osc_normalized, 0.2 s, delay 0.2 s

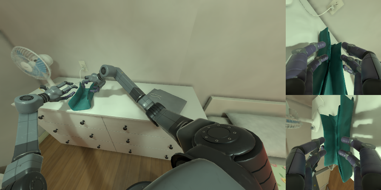R 896 -94 117, 62 49 -61, -30 -57 -76, 46, tips 22 -33 176, 22 33 176, -22 25 175, -22 -33 176. L 942 23 123, 61 -74 -30, -30 -56 77, 46, tips 22 33 176, 22 -33 176, -22 -26 175, -22 33 176. Camera 118 -52 557, 62 -47 -63, -60 -80 0

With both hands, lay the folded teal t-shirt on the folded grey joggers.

[-0.004, -0.002, 0.000, 0.000, 0.000, 0.000, 0.39, 0.000, 0.000, 0.000, 0.000, 0.000, 0.000, 0.000, 0.000, 0.000, 0.000, 0.000, 0.000, 0.005, 0.003, 0.002, 0.005, 0.001, -0.003, 0.39, 0.000, 0.000, 0.000, 0.000, 0.000, 0.000, 0.000, 0.000, 0.000, 0.000, 0.000, 0.000]
